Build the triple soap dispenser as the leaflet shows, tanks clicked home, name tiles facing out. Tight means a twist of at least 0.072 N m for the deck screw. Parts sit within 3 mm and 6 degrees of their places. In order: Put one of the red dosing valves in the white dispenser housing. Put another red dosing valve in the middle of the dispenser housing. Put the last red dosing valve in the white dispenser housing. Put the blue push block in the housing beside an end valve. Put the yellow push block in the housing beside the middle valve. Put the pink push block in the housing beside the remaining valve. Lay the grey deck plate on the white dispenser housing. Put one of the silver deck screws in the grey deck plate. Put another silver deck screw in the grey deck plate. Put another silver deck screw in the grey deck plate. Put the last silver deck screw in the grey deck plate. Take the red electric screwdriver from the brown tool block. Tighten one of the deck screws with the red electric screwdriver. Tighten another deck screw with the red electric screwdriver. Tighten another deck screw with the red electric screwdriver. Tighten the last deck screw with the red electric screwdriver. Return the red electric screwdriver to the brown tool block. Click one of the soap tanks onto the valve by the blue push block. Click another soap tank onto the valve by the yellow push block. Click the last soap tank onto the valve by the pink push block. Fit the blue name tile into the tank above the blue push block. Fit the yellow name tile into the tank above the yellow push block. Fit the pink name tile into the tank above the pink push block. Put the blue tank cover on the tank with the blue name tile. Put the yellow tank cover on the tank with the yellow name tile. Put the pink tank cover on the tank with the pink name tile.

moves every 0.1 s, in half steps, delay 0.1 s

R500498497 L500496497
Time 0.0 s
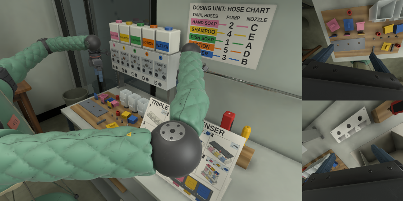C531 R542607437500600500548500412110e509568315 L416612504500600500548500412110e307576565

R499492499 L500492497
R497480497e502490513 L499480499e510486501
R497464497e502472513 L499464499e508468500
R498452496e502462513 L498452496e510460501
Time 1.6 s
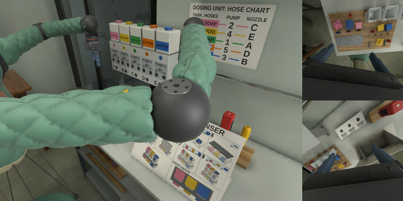C531 R542583437500600500548500412110e509544315 L416587504500600500548500412110e307551565

hold
hold
B500495502
B501487507
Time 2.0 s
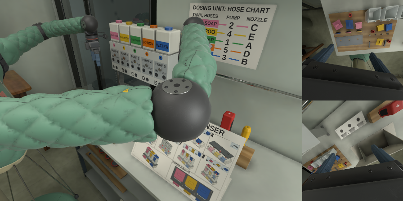C531 R542582437500600500548500412110e509543315 L416587504500600500548500412110e307551565

B501477512
B501467516
B502458522
B503450526
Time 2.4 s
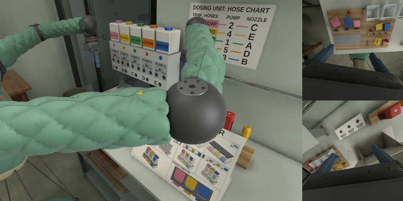C531 R545582436500600500551500414110e516544312 L416587498500600500552500414110e307551556

B503445527
B504439531
B504437532
B504436532
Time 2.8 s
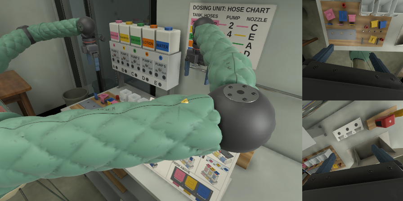C531 R552582433500600500559500419110e534544309 L418587484500600500559500419110e303551533

B504436532
B504438532
B504439531
B503445527
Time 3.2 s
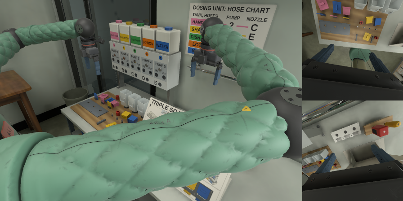C531 R560582432500600500567500426110e554543306 L422587468500600500567500426110e302551505

B503452524
B502460520
B502467517
B501478512
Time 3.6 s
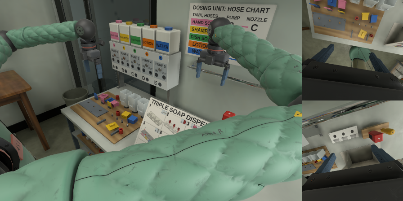C531 R566583430500600500572500430110e570543305 L426587457500600500572500430110e303551485

B500489506
hold
hold
hold
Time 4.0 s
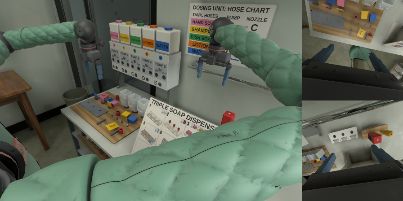C531 R567582431500600500573500432110e574543305 L426587455500600500573500432110e304551479

hold
hold
R514498476 L512514489500500500495
R526496456 L522534481500500500482
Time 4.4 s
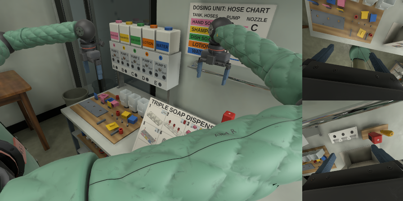C531 R567582430500600500573500432110e574543305 L427587455500600500573500432110e304551479

R545496429 L535560472
R558498406 L549582464500500500485
R570498391 L556598457e578534525
R572498387 L560602455502500499486e582536525
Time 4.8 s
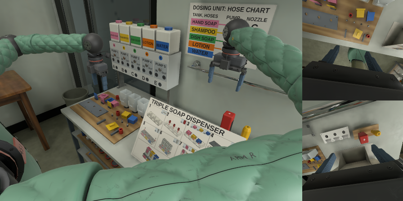C531 R578582414500600500573500432110e577545290 L436603449500600499573500432079e313555482

R572498387 L558604457e585540522
R567496390e503510414 L557606457502500499487e587548521
R559496404e500508429 L553606459e588554515
R548494421e498506446 L550604463499500498494e583552509
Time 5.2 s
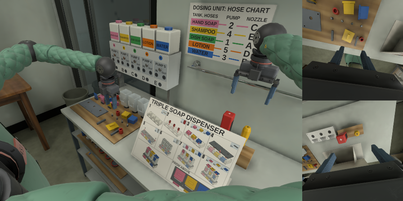C531 R594582390500600500573500432110e579547267 L449627440499600500573501432051e330563487

R532500446 L541594471
R519496469 L529578477
R506496485 L515556490
L504532495
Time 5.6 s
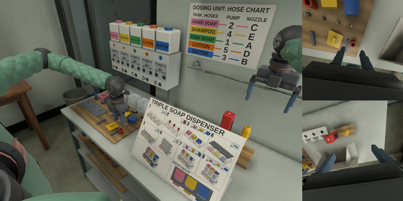C531 R601583379500600500573500432110e578548256 L457647434499600500573500432045e344574488

R497494499 L498514496
hold
hold
hold
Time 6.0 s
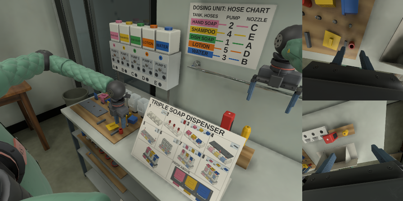C531 R601582379500600500573500432110e578548255 L458650433500600500573500432045e345577488

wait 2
R494496501 L498496501
R493494499 L496494500
hold
R496494500
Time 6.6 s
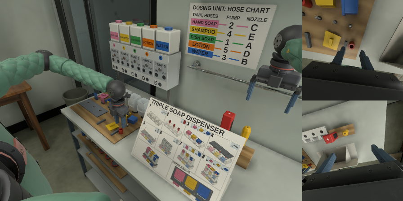C531 R601582379500600500573500432110e578548256 L458650434500600500573500432045e345576488

hold
hold
L496520502
R497496499 L496538505
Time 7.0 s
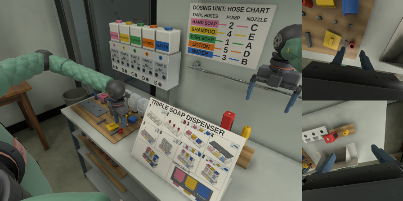C531 R601582379500600500573500432110e578548256 L457649434500600500573500432045e345576488

L496540502
L496532502e511510499
L497518499e511508499
L497502499502500499460e511504499
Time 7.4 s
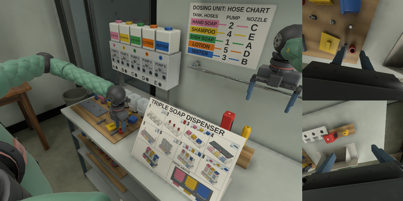C531 R601582379500600500573500432110e578548256 L457658434500600500573500432045e345580488

L497498499502500499460e509502500
L499498498500500500460e507504501
L499498498500500500469
hold
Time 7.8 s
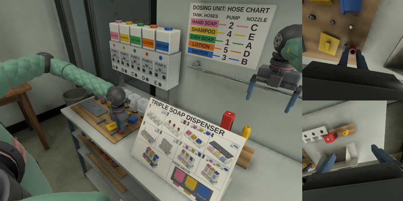C531 R601582379500600500573500432110e578548256 L457659434500600500573501432023e345580488

hold
L498494501
L504478503500502500500
L514462508
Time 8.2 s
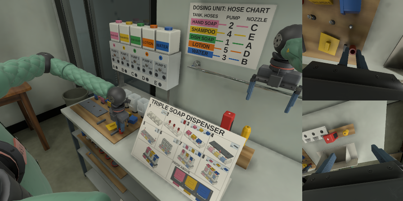C531 R601582379500600500573500432110e578548256 L457658434500600501573501432022e346580488

L547458522500504500500
L579464539500508500500
L602474549500510500500e586488503
L614484554500510500500e598492499
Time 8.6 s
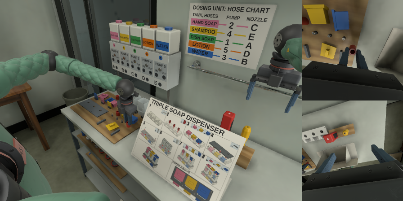C531 R601582379500600500573500432110e578548256 L470650441499600500570501428022e353577488

L620488552500510500500e602500494
L619488546501508497500e603504489
L621486538e609504483
L625486532e617506477
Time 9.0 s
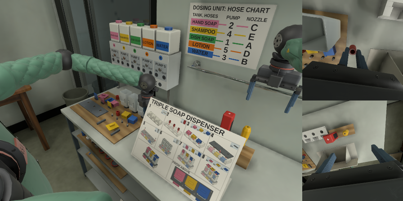C531 R601582379500600500573500432110e578547256 L497648452499600500565500424022e374575487

L627488524502496499500e622506469
L625488516502492499500e627502462
L629486502502490499500
L625486491501490497500
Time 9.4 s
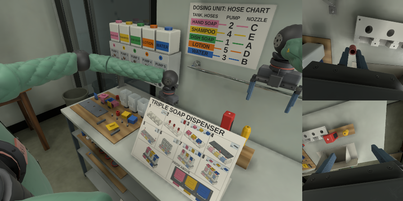C531 R601582379500600500573500432110e578547255 L526646456499600500568501426022e400574481

L626484472501490497500
L619484455502492499500e631502428
L606490435504494498500e619502425
L595492420e612508422
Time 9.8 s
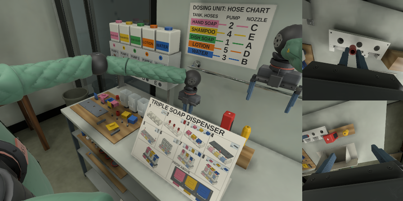C531 R601582379500600500573500432110e578547256 L553643449499600500572501431022e425574469

L573510426e593518428
L552524444e567526440
L526530468499500498500e543532458
L508526486e524526473
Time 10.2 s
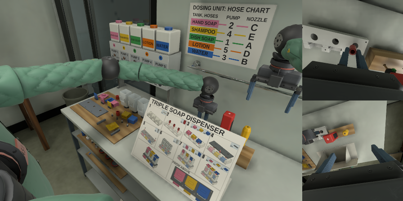C531 R601582379500600500573500432110e578547256 L569647434499600501573501431022e443576457

L499514498
hold
hold
hold
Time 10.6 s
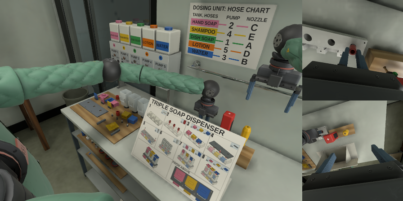C531 R601582379500600500573500432110e578547256 L569650434500600500573500431022e444578455

hold
L497498499
L497500499
L497502499
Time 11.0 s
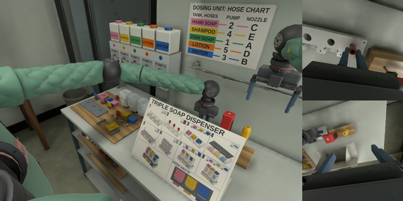C531 R601582379500600500573500432110e578547256 L569650434500600500573500431022e444578455

L497506499
L498506501
L498506501
L497506499
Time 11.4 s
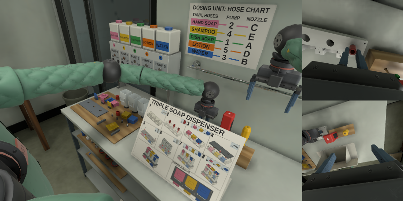C531 R601582379500600500573500432110e578547256 L569652434500600500573500431022e445579455

L497506499
L497506499
L497508499
L497508499
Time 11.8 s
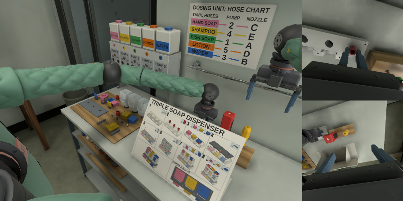C531 R601582379500600500573500432110e578547256 L569654434500600500573500431022e445580454

L497506499
L497506499
L497506499
L496506500500498500500
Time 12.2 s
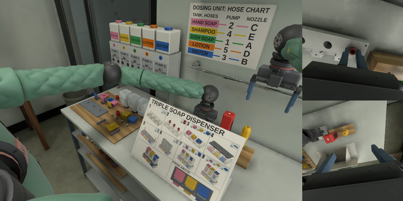C531 R601582379500600500573500432110e578547256 L570656434500600500573500431022e445582454

L496504500
hold
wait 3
L497496499500500500510
hold
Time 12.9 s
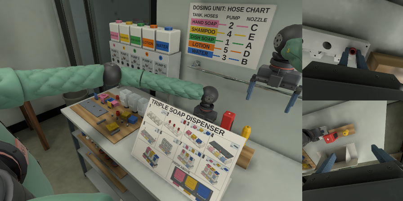C531 R601582379500600500573500432110e578547256 L569658434500600500573500432022e445583454

hold
hold
L498492501
L498478501
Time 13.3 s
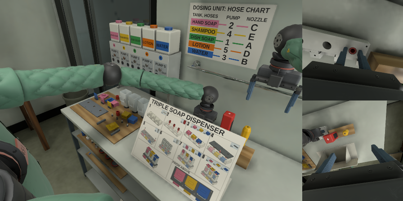C531 R601582379500600500573500432110e578547256 L569658434500600500573501432032e445583454

L492460502500502500500
L472448511499504498500e490480515
L446444523499508498500e462478535
L416450539500512500500e437482551
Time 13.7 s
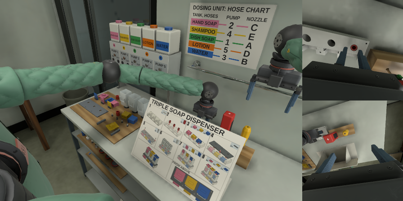C531 R601582379500600500573500432110e578547256 L567651435500600500572500431032e442579457

L396460548500516500500e424486558
L387470548500518500500e411494558
L383470544498518501500e409492555
L382470538499520503500e402490550
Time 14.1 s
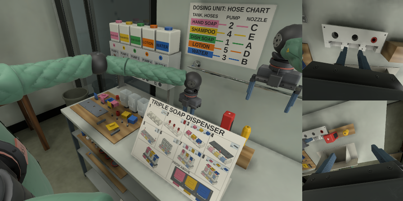C531 R601582379500600500573500432110e578547256 L547642444501600501564500423032e422573471

L380468532499522503500e405488543
L381468524498524501500e400488539
L376470520498524501500
L377466517501524502500
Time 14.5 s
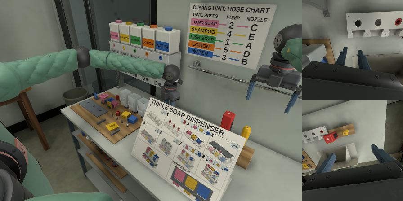C531 R601582379500600500573500432110e578548255 L521636451501600500550500414032e398569482

L376470516501526502500
L375480518498526501500e390490520
L377490525498526501500
L377500534499524503500
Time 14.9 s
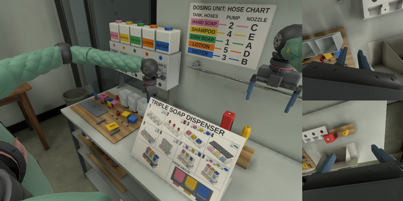C531 R601582379500600500573500432110e578548256 L495630455501600500533500406032e372566488

L381510541499522503500
L387522548498520501500e391508496
L389534556500518500500e392510491
L397544557501516502500e406514488
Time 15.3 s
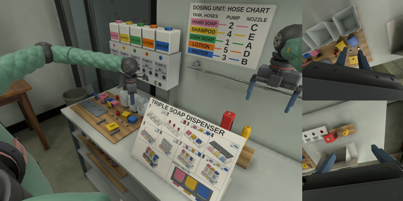C531 R601582379500600500573500432110e578548256 L469632463501600500516500401032e345566489

L405552552501514502500e419518485
L427552542500512500500e440516487
L451550527500508500500
L474540514500504500500
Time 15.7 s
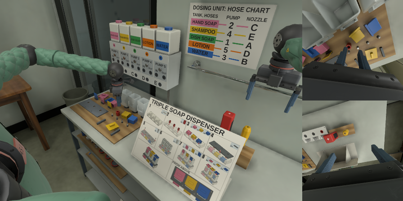C531 R600582379500600500573500432110e578548256 L449643475500600500505500400032e324569486

L489526506
L497512499
L498502496
hold
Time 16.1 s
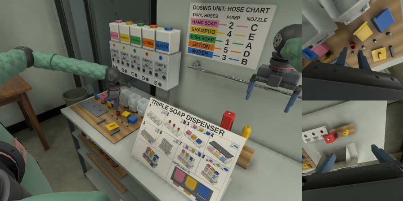C531 R601582379500600500573500432110e578548256 L446650477500600500503500400032e321571485

hold
hold
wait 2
L502496499
hold
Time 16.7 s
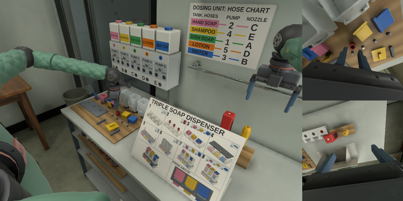C531 R601582379500600500573500432110e578548256 L446650477500600500504500400032e321571485

hold
hold
L496518497
L496538497
L499540498
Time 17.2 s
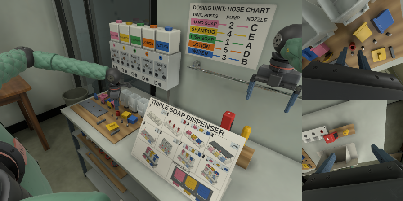C531 R601582379500600500573500432110e578548256 L446652477500600500504500400032e322572485

L500530500
L497516499
L497502499500500500468
hold
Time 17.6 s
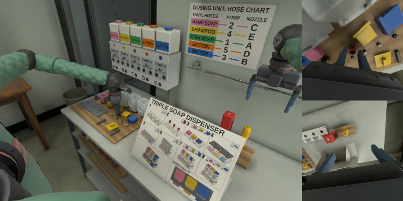C531 R601582379500600500573500432110e578548256 L446659477500600500503500400032e323575485

hold
hold
L499494498
L503478496
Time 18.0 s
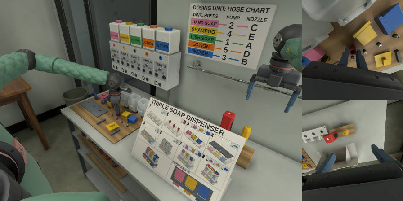C531 R601582379500600500573500432110e578548256 L446659477500600500503500400022e323575485

L510456492
L530432476500498500500e538476511
L553418459500496500500
L575416445501496502500
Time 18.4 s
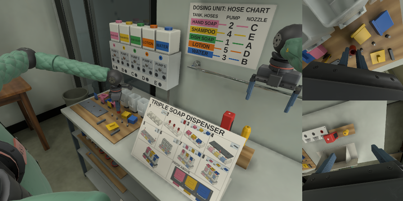C531 R600582379500600500573500432110e578548256 L449650475501600500504500400022e325572485

L585424439500496500500
L597432440500494500500e615486514
L604448445500492500500e628486509
L618464449500492500500e639494503
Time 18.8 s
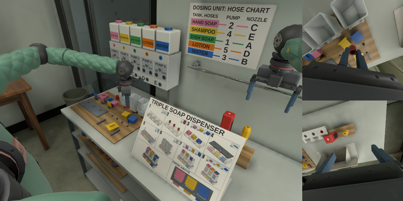C531 R601582379500600500573500432110e578548256 L468634462500600500508500400022e345567489

L621484458499492498500e639506494
L626500467499492498500e641512486
L623514475502490499500e637512479
L624522480502490499500
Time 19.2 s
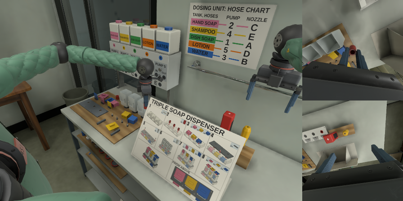C531 R601582379500600500573500432110e578547256 L496630453499600499514500401022e374566488

L625524482501490497500
L624524484501490497500
L626526488501492497500e630526449
L627528490501492497500e626524442
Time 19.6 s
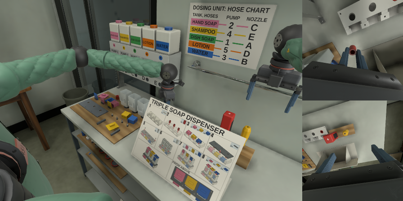C531 R601582379500600500573500432110e578548256 L524635449499600500522500402022e402570481

L617530493501492497500e617526438
L598538496502492499500e603530439
L571542500e580534447
L538538502501498497500e547528465
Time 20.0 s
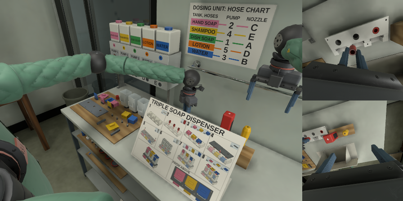C531 R601582379500600500573500432110e578547256 L550643446499600499528500404022e426573469

L511528503e523520480
L499514503e517518486
Le516516487
L498498501
